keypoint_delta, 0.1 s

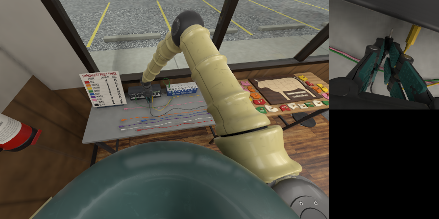R -142 779 645, 0 100 0, 99 0 16, 12. Base. Head -6 55. Camera 827, 0 82 57, 100 0 0

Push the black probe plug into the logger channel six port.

R498498513512501502488501499 E499500
